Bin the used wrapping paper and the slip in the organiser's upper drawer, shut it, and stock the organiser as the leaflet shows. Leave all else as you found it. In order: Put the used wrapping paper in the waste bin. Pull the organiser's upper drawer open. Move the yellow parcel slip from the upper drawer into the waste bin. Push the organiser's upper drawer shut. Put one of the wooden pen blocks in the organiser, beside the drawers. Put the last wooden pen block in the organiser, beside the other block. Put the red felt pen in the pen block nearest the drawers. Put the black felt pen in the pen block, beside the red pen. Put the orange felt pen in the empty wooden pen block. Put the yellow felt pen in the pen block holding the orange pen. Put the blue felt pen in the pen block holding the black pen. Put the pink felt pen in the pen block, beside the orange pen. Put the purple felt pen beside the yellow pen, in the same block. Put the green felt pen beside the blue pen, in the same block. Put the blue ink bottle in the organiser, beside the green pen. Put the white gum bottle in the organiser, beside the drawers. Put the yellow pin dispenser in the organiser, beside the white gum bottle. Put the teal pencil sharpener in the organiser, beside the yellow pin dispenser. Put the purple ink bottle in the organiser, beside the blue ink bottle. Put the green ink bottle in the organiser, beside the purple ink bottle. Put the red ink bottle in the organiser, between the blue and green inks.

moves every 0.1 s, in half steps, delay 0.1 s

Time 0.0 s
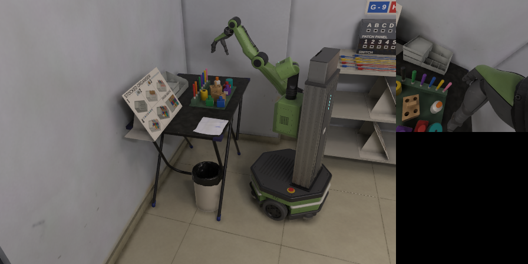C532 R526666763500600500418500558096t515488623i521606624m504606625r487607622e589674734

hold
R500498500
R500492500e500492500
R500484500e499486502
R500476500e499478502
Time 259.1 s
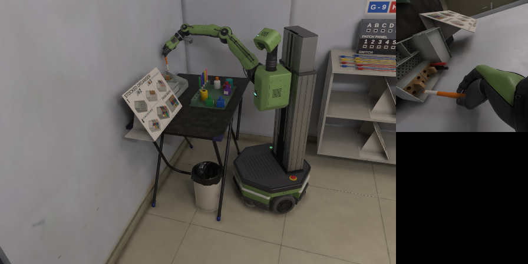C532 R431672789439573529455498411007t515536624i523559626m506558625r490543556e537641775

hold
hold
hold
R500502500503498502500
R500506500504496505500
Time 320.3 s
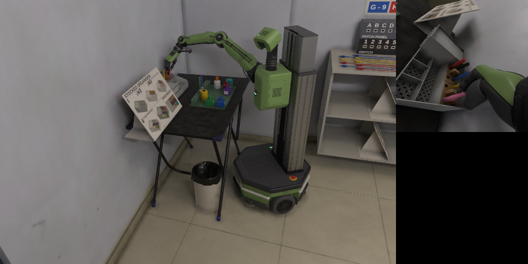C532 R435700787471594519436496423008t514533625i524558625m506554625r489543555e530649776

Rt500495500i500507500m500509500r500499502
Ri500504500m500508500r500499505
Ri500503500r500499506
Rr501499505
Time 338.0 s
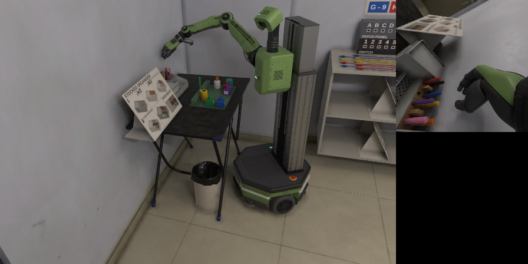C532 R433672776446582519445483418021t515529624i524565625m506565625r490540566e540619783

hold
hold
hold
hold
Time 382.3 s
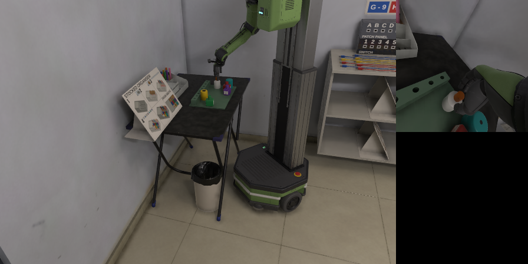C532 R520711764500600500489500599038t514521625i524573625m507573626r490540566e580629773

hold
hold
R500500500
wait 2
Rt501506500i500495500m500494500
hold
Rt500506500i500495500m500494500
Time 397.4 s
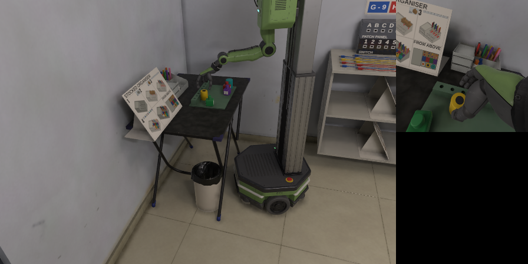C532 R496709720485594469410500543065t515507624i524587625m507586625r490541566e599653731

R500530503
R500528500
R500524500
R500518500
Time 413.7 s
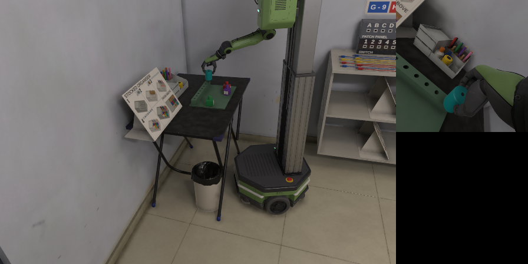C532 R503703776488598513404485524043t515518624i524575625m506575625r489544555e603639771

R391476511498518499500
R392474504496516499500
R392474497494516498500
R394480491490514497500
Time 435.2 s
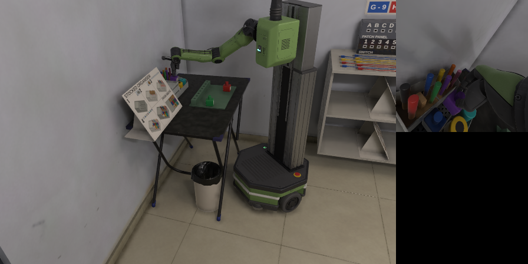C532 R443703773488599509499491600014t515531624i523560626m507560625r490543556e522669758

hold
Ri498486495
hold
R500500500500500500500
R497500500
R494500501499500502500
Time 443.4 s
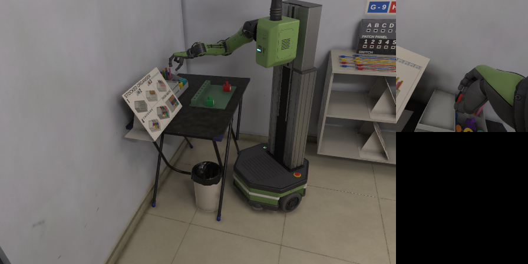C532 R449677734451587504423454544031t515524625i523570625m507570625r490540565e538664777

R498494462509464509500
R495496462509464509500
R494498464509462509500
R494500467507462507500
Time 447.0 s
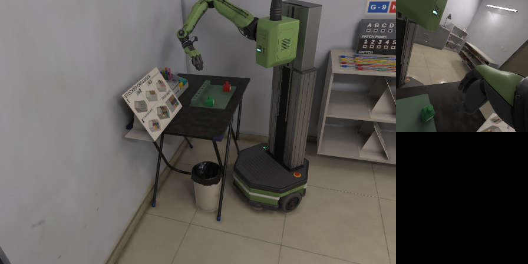C532 R492668700516598485544479413031t515524625i523570625m507570625r490540565e513580761

R561498490503470492500
R549500493503478492500
R531500498501486496500
hold
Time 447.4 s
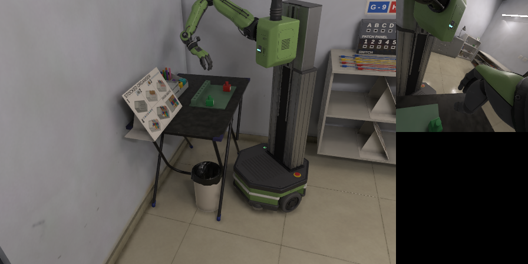C532 R504668698523597491560479423031t515524625i523570625m507570625r490540565e511576753

hold
R500500500
hold
hold
R500502500
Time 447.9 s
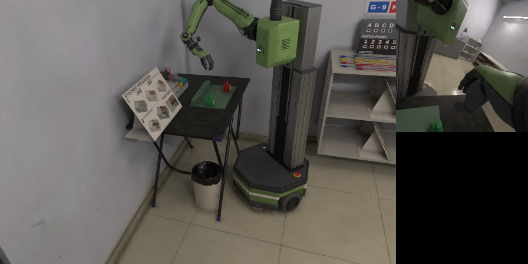C532 R505668698524597491561478423031t515524625i523570625m507570625r490540565e511576753

R500512500e500510497
R500524500e500524497
R500536500e500536497
R500546500e497542498
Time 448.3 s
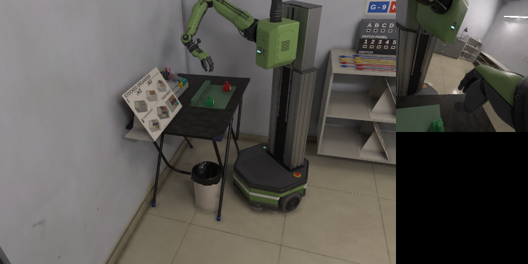C532 R505671698524597491561478424031t515524625i523570625m507570625r490540565e511578753

R500548500e497544498
R501544498e500542497
R500544497e500542497
R500544497e501544498
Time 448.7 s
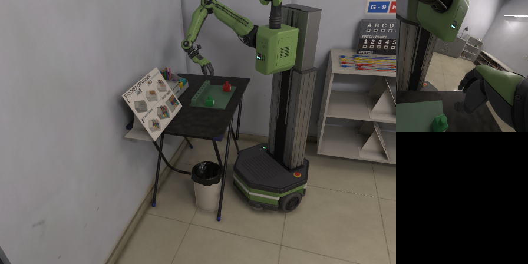C532 R505681698524597491561478423031t515524625i523570625m507570625r490540565e511587752

R498546499e500546497
R500546500e498544499
R500540500e501540498
R501538498e501538498
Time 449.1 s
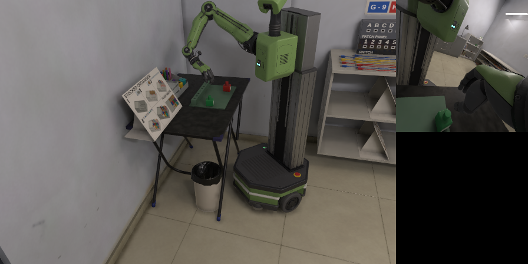C532 R505691698523597491561478423031t515524625i523570625m507570625r490540565e511597752

R501542498e500540497
R498542499e500540497
R498542499e501542498
R498544499e501544498
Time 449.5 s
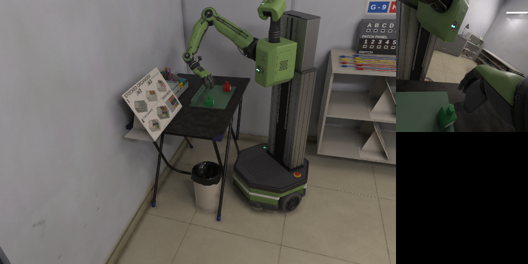C532 R505700698523597491561479423031t515524625i523570625m507570625r490540565e511605752

R501542498e501544498
R501532498e504538501
R500518500e504526498
R500506500
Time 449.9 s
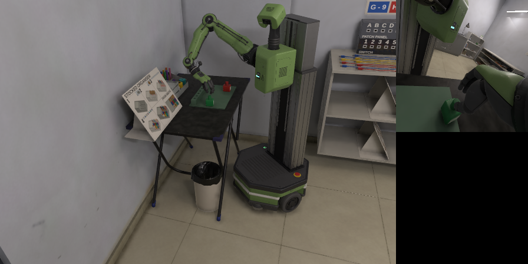C532 R505707698524597491561478423031t515524625i523570625m507570625r490540565e511614753

hold
hold
hold
hold
R500514500502502501500t500497500i500503500m499504500
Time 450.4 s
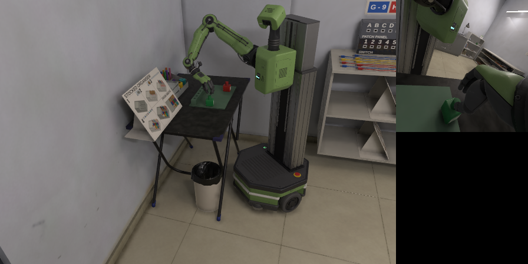C532 R505708698524597491561478423031t515524625i523570625m507570625r490540565e511616753

R500526500502504501500
R500530500500506503500t500497500
R500526500500506503500
R500522500502506501500
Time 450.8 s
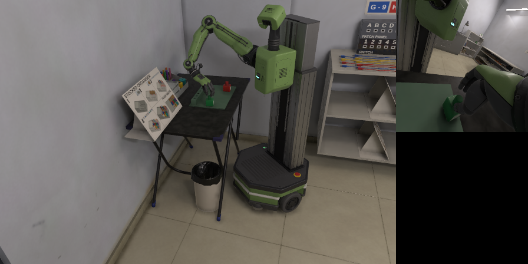C532 R505712698523597491559479422037t515521625i523573625m506574625r490540565e510618753

R500518500500508500500
R500512500
hold
hold
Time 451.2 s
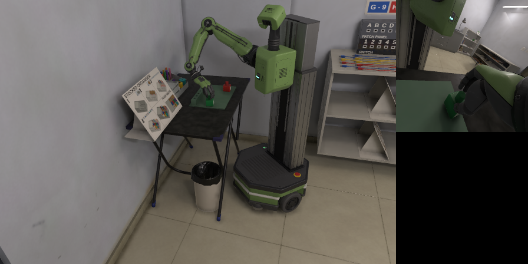C532 R504715698522597490555479419037t515521624i523573625m506574625r490540565e509620754

hold
R500504500500500500500t500499500
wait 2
Rt499504500i500496500m500495500
hold
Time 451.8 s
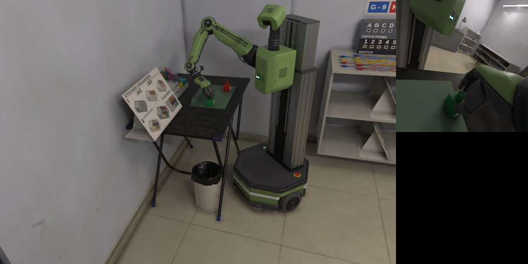C532 R504715698521597491555480419037t516521624i523573625m506574625r490540565e509620754

Ri500496500m500495500
Rt500504500i500496500m500495500
Ri500496500m500495500
Rt500504500i500496500m500495500
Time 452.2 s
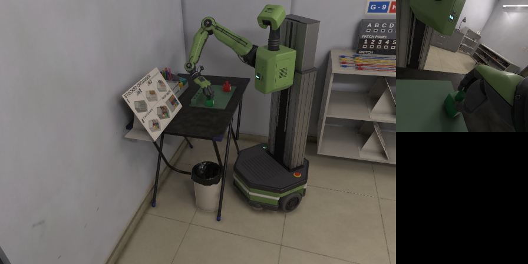C532 R504716698521597491555480419026t515526624i523567625m506566626r490540565e509620754

Rt500504500i500496500m500495500
Rt500504500i500496500m500495500
Rt500504500i500495500m500500499
R500500500t499500500i500499500m500498499
Rt501508498i500497499m500495498r500500499
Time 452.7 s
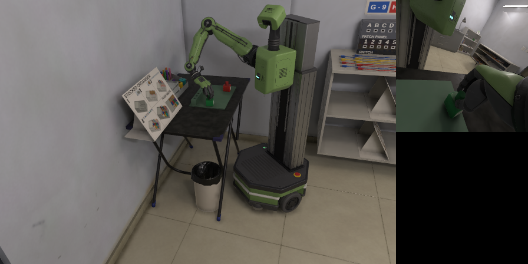C532 R505716698522597490555480419017t515530624i524562626m506562626r490540565e509620754

Rt501515495i499493497m500490496r500500497
Rm500492497
Rt501515496i499493498m500491497r500500497
Rr500500497
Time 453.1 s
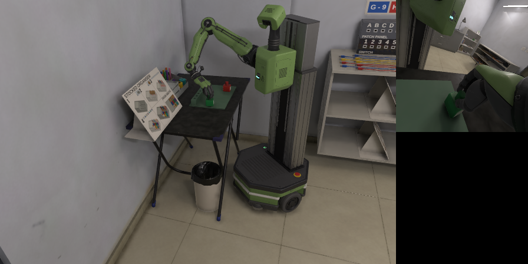C532 R504716698522597490555480419015t515531624i524561625m506561625r490540563e509620754

hold
Rt501515495r500501497
Rt501516495
Rr500501497
R500496500t502517494i498492497m499490496r500501498
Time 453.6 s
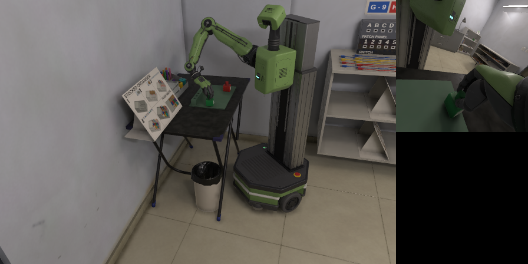C532 R504716698522597490555480419014t515532624i524561625m506561626r490541558e509620754

R500482500r500501498e500482500
R500464500r500501499e500464500
R503452500t501518494r500501499e500452500
R503448500t501519494e501450498
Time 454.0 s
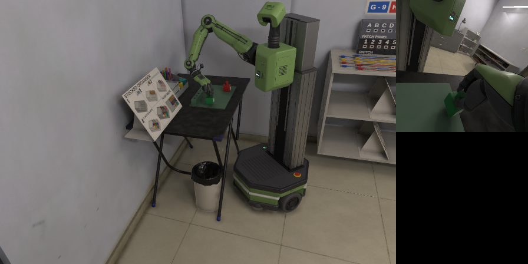C532 R504711698522597490555480419014t516531624i523561625m505560625r490542556e509616754

R500450500t501520493i499491497m500490496e501452498
R499458502e498456499
R500476500m500490495e498472499
hold
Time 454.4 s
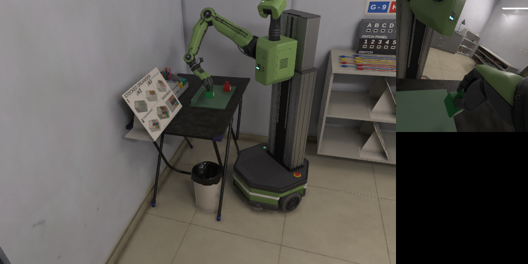C532 R504701698522597490555480419014t516532624i524561625m506560626r490543556e509606754

hold
hold
hold
R500498500
R500488500e500488500
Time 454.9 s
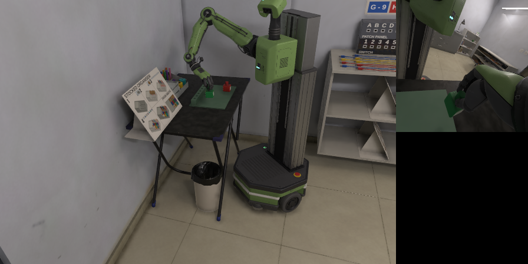C532 R504701698522597490555480419014t516532624i524560625m506560625r490543556e509605754

R500472500e500472500
R500458500e500458500
R503450500e501452498
R500446500e503450500
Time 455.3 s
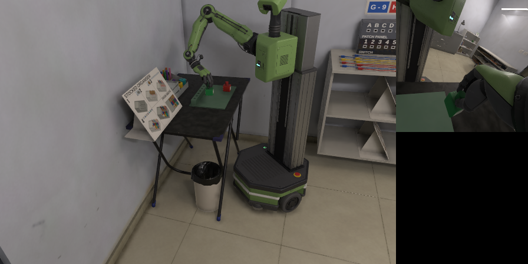C532 R504696698522597490555480419014t516532624i524560625m506560625r490543556e509600754

R500452500e500452500
R500466500e497460498
R502484501e497480498
hold
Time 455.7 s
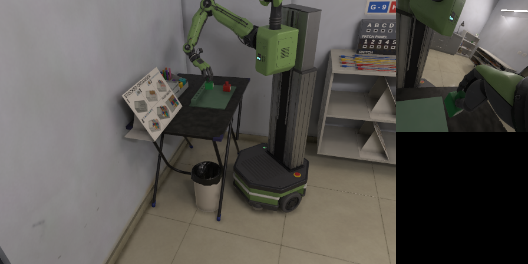C532 R504686698522597490555480419014t516532624i524560625m506560625r490543556e509590754

hold
hold
hold
R520502489497506500500
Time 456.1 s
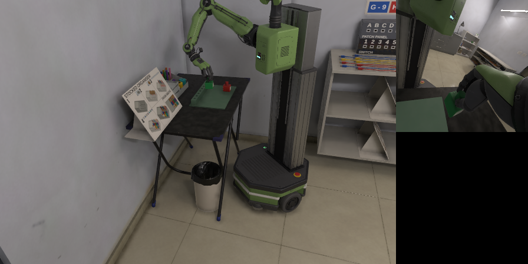C532 R504686698522597490555480419014t516532624i524560625m506560625r490543556e509590754

R539508479494512498500
R550510467490522500500
R548508460488530504500
R536502457487534505500t500520493i498491497m500491496
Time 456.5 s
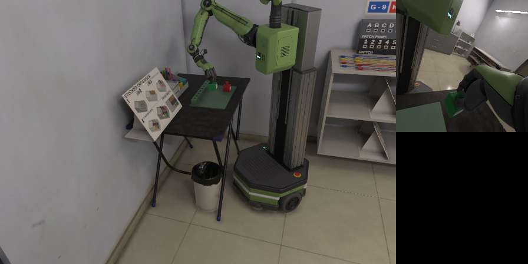C532 R511687694521597485548476416014t516532624i524560625m506560625r490543556e511592759

R519498459488536506500
R504494463490538507500
R493494468490538507500
R484490474491538509500
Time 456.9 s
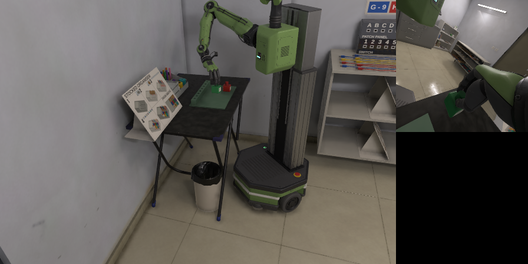C532 R515687685511596473526471408014t515532624i524560625m506560625r490543556e516600770

R477488477491538509500
R472488480491536509500
R469488485491536506500
R463484491491538506500
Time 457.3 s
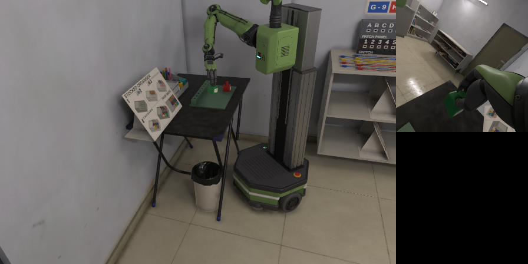C532 R510685680497594466502466406014t515532624i524560625m506560625r490543556e521607777

R459484496493538507500
R456484500493538507500
R449486506493538507500
R445486512493538507500
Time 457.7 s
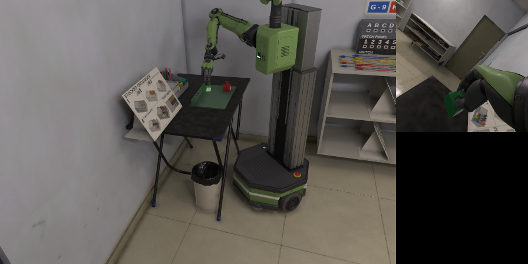C532 R501682679483592464479461411014t515532624i524560625m506560625r490543556e524613782

R441486517493538507500
R445484520493538507500
R447484523493538507500
R450484526491538506500
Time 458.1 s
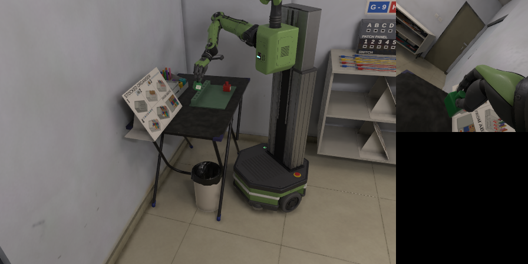C532 R489679682469589465457454422014t515532624i524560625m506560625r490543556e527620785

R450484529491538506500
R454484531489536505500
R456482535490538503500
R459482537490538503500
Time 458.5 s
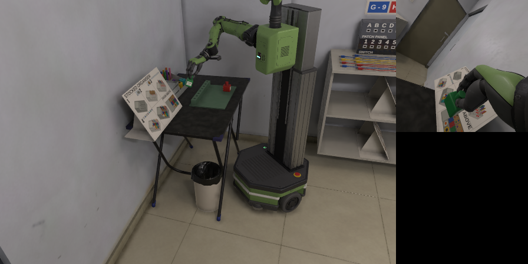C532 R478675688457585469440448439014t515532624i524560625m506560625r490543556e530627787

R463484538489538505500
R465484539488536504500
R467484543489536502500
R472484544489536502500
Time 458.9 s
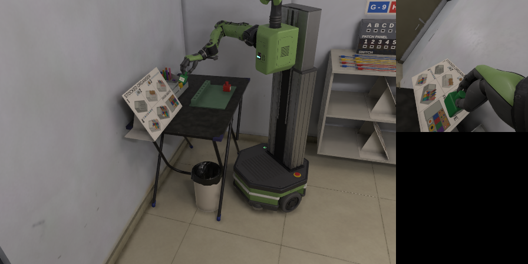C532 R469672697448582476427443462014t515532624i524560625m506560625r490543556e533634789

R474486543486538502500
R476488547486538502500
R476492551489538502500
R473496552490536500500
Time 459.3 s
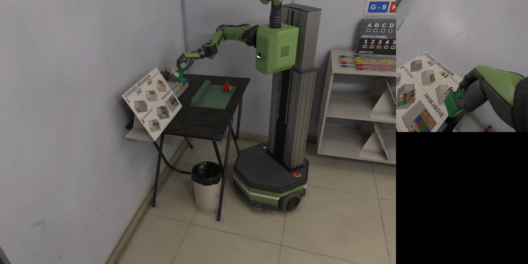C532 R463669706442579483421440489014t515532624i524560625m506560625r490543556e534641789

R472500554490538500500
R473502555488538499500
R475504556490538497500
R477504557490538497500
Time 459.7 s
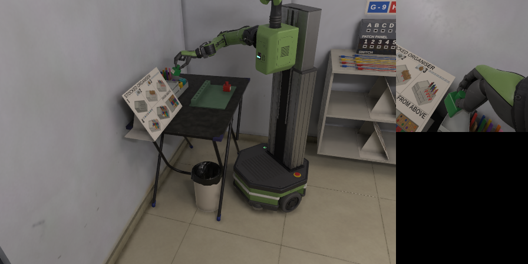C532 R457669718439579493421440515014t515532624i524560625m506560625r490543556e536652787

R480506557491538496500
R483508559491538496500
R483514559491538496500
R484516560490538493500
